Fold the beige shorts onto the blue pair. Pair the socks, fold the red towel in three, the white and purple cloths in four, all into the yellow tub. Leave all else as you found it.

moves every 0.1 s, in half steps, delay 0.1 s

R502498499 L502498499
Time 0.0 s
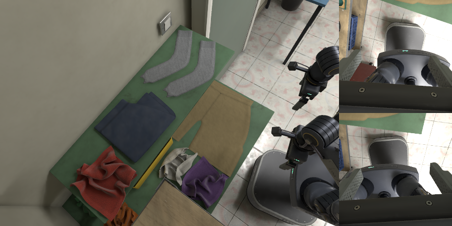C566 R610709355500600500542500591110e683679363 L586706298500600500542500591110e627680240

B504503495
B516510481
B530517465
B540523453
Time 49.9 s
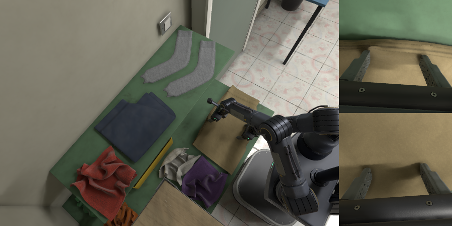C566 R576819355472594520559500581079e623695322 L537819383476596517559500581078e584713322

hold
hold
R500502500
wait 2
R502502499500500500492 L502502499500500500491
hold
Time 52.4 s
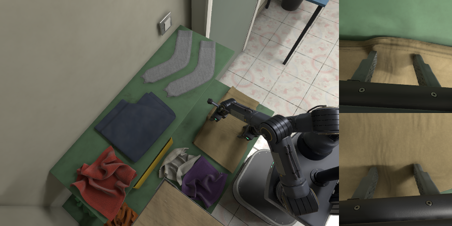C566 R576820355472594520559500581058e622695323 L537820383476595518559500581059e584713323

hold
hold
R502502499499500498492 L501502497500500500493
hold
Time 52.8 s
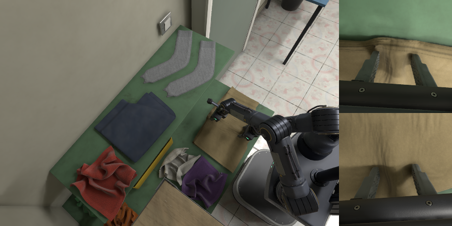C566 R576820355472594520558500581046e622695323 L537820383476596518559500581046e583713322

R502502499500500500500
hold
hold
R502502499500500500494 L502502499498500501493
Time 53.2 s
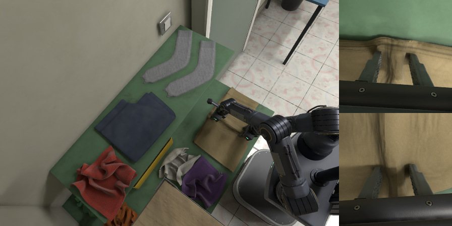C566 R576820355472594520558500581045e622695323 L537820383476596518559500581045e583713322

hold
L502502499500500500500
hold
hold
hold
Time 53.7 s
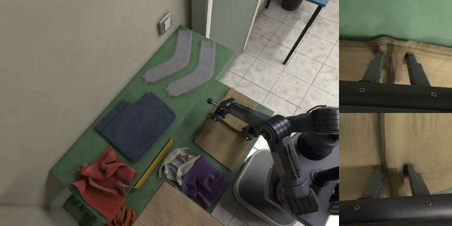C566 R576820355472594520558500581039e622695323 L537820383476596517559500581038e584713323

R502502499500500500490 L501502497500500500490
R502502499500500500490 L501502497500500500490
R502502499500500500490 L502502499500500500490
L502502499500500500495
L501502497500500500503
R502502499499500498503
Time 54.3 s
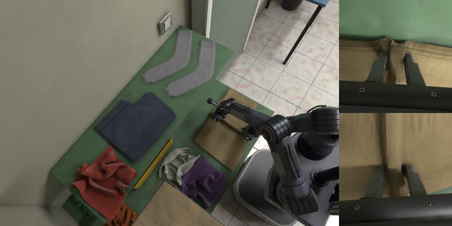C566 R576820355472594520558500581030e622695323 L537820383476595517559500581029e584713323

R502502499499500498492 L501502497500500500494
hold
hold
R502502499500500500504
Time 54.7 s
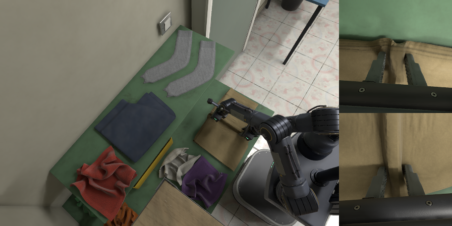C566 R576820355472594520558500581029e622695323 L537820383476595518559500581031e584713323

hold
hold
R502504499500502500490 L502502499500500500490
R502504499500502500490 L502502499500500500490
R502502499500500500490
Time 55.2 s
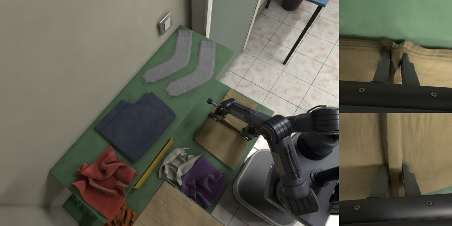C566 R576820355472594520559500581022e622695323 L537820383476595518559500581015e584713322

hold
hold
hold
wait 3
R502498499500500500500 L502498499
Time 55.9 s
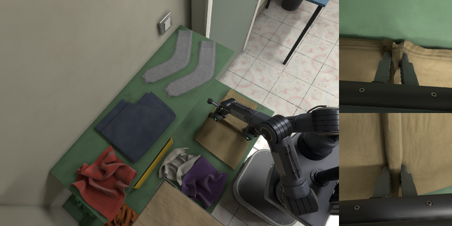C566 R576820355472594520559500581015e622695323 L537820383476595518559500581015e584713323

hold
hold
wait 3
R502502499500500500503
R502502499500500500493 L501502497500500500493
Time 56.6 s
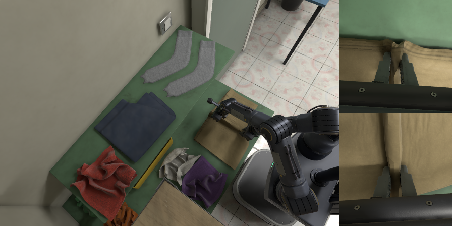C566 R576819355472594520558500581014e622695323 L537819383476595518559500581014e584713322

R502500499500500500493 L501502497500500500493
R499500498500500500491 L502502499500500500493
R500500500500500500491
R502500499500500500494 L501502497500500500495
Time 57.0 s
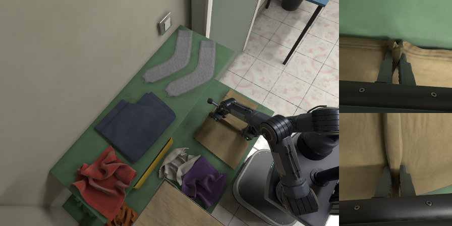C566 R575819355472594520558500581011e622695323 L537819384476595518559500581008e584713322

R502500499500500500495
R502500499500500500495
R502502499500500500495
hold
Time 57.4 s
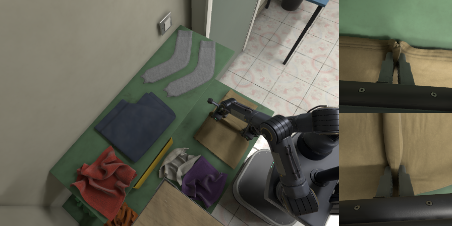C566 R575819355472594520558500581009e622695323 L537819383476595518559499581007e584713322

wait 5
R504488499 L501492496
R506474498 L501478496500498500500
R506458500499498498500 L501458496501496502500
R508446499499496498500 L500444494501496502500
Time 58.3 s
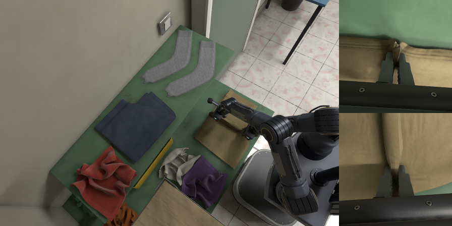C566 R576817355472594520558500581009e625694322 L537817383476595518558499581007e584711321

R508440499497494499500 L500440494501494502500
R509442501499494498500 L499440492501492502500
R509444501499492498500 L499442492501492502500
R508442499500492500500 L499440490501492502500
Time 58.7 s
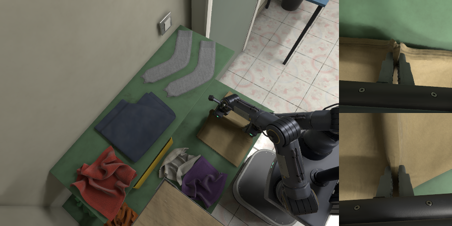C566 R577805356472594518555500584009e635688320 L537805382474595517555500584007e588705317

R507442502500492500500 L499444490501492502500
R507442502500490500500 L498442488503490501500
R507442502500490500500 L499440485503488501500
R507442502500488500500 L499442484501488502500
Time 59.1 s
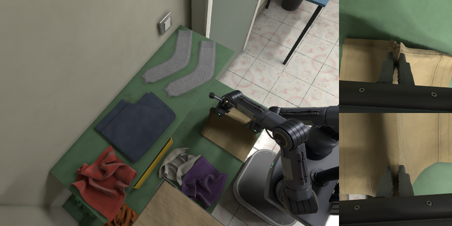C566 R579793356471594516549500587009e647683322 L537793380472595516549500587007e591699312

R508442504502486499500 L496442482501486502500
R508442504502486499500 L498442480501484502500
R508442504501484502500e546488519 L496442476501482502500
R508442504501482502500 L496444474500482500500
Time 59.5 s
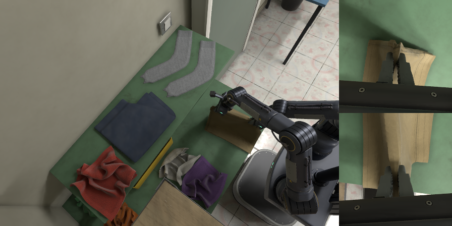C566 R580780357470594513540500592009e657680325 L536780376469594514540500592007e594694308

R508444504500482500500 L496444474500482500500
R507448502500482500500 L496446474501482502500
R504448501501480502500 L494446470501480502500
R504448499501480502500 L496448470501480502500
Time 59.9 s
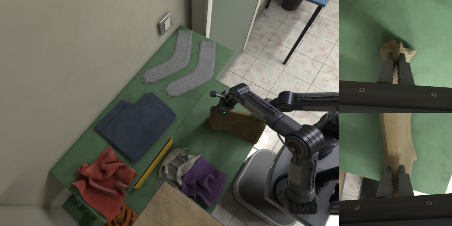C566 R581768358467594509527500596009e667678332 L535768370467594509527500596007e597691303

R504452499502480499500 L494452470500478500500
R501454497502480499500 L496454470500478500500
R499458498502480499500 L495458466503478501500
R497456499502476499500 L495458464503476501500
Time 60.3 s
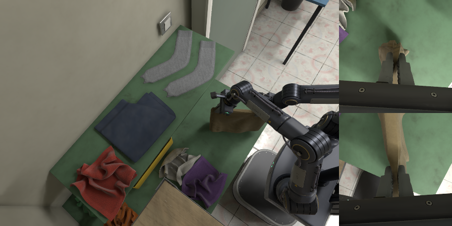C566 R581758358466594505512499599008e673677339 L534758364466594504512500599007e599688299

R494458500506474500500 L494458462504476501500
R490462501508476499500 L493462460506474500500
R487462500508474499500 L495462458509472501500
R486462502509474501500 L495464458509474501500
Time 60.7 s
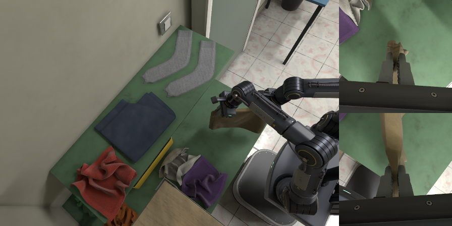C566 R580749359466594502494496600008e675677343 L533749356466594502494496600007e601685294

R485462505511472503500 L493462458511474503500
R482464504511474503500 L493464460511472503500
R480464502512474505500 L493464458512472505500
R478466505512474505500e487500494 L491464461512474505500
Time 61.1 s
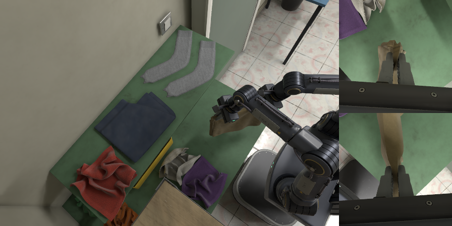C566 R576742360464593502474488596008e674677345 L531742347464593502474488596007e603682287

R478464505515474506500 L490464463512474505500
R478464505513476506500 L491464465512474505500
R480462504513476506500 L489462468513476506500e514494479
R480462504513478506500 L489464472513478508500
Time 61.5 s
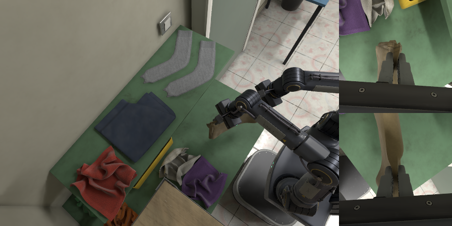C566 R571734361460592503457478588008e671677344 L529734340461592503457478587007e605680280

R478462503513478508500 L488462475511478509500
R476462504513480508500 L488462475511478509500
R474462504514480510500 L488460475514478510500
R472462503514480512500 L488462475514480512500
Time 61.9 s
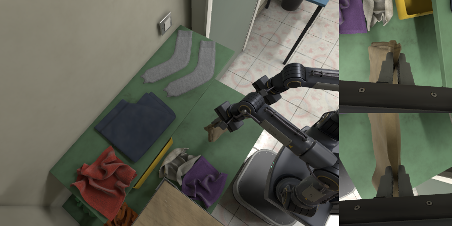C566 R565726362454589505445467577008e669677344 L526726334455589505445468577007e608679275

R470460504514480512500 L486462475513480515500
R470462504514482512500 L486462477513480515500
R468460504516482516500 L487460479516482516500
R465460503516482516500 L487460479514482517500
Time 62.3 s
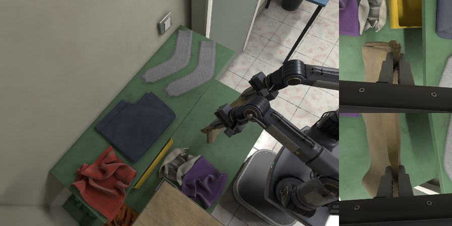C566 R558718362446584507438455564008e667677344 L523719330446584507438455564007e610678270

R463460504516484518500 L487460479514482517500
R463462504514484518500 L486462482514482518500
R471468501511488515500 L489470487511486515500
R480474502508492512500 L494476489508490512500
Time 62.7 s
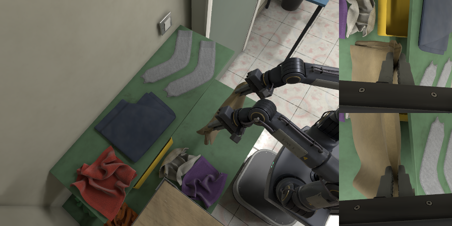C566 R550711363435576508437441550008e664677345 L520710326435576508437441550007e613677266

R490486501
R498494501501498504500 L501494497
hold
hold
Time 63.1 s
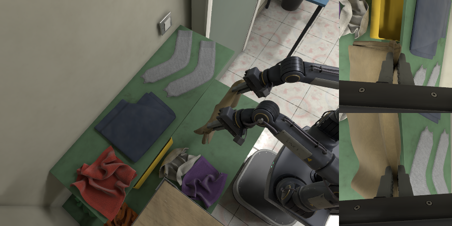C566 R547708363431572508438436545008e664677345 L519708324431572508438436545007e615677265

hold
hold
hold
hold
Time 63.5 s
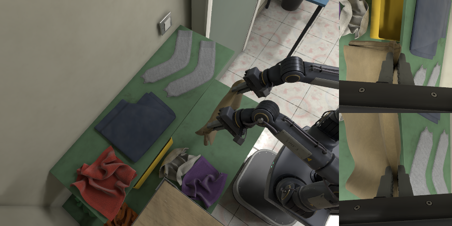C566 R547708363431572508438436545008e664677345 L519708324431572508438436545007e615677265

hold
hold
hold
hold
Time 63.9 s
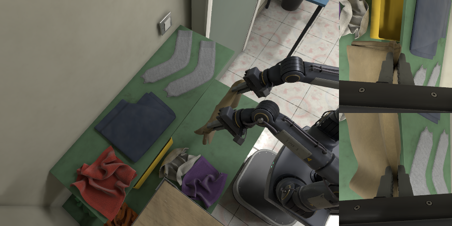C566 R547708363431572508438436545008e664677345 L519708324431572508438436545007e615677265

hold
hold
hold
hold
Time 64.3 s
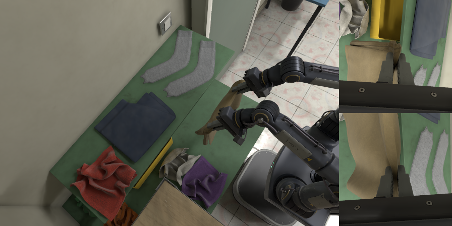C566 R547708363431572508438436545008e664677345 L519708324431572508438436545007e615677265

hold
hold
hold
hold
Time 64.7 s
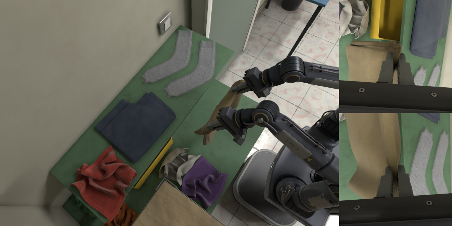C566 R547708363431572508438436545008e664677345 L519708324431572508438436545007e615677265

hold
hold
hold
hold
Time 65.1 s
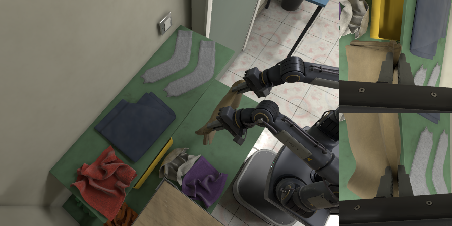C566 R547708363431572508438436545008e664677345 L519708324431572508438436545007e615677265

hold
hold
hold
hold
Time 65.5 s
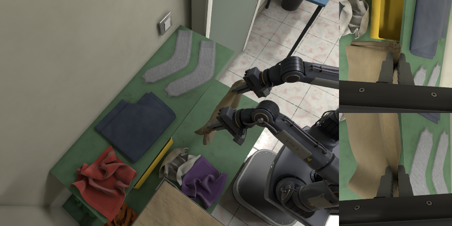C566 R547708363431572508438436545008e664677345 L519708324431572508438436545007e615677265

hold
hold
hold
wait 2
R504494499 L501496497
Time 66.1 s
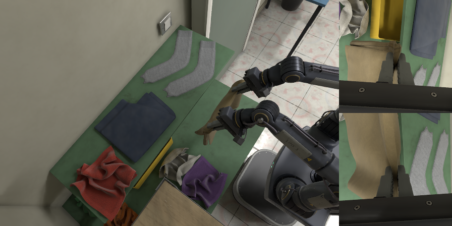C566 R547708363431572508438436545008e664677345 L519708324431572508438436545007e615677265

R504486499e499488492 L501486497e503488503
R504472499e499474492 L502472499e503474503
R502460499e499462496 L502460499e501462504
R502450499e498458501 L501450497e499458503
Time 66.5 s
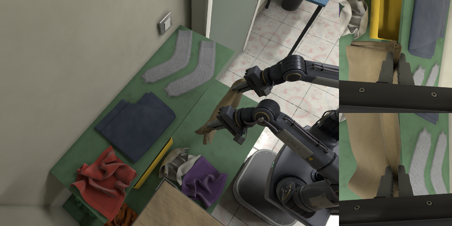C566 R547705363431572507438436545008e664675344 L519705324431572508438436545007e615675266

R502446499e498458501 L501446497e499458503
R504454499e498460501 L502454499e501460502
R504456499e500458500 L502458499e501458502
R504456499e500458500 L502456499e500458500
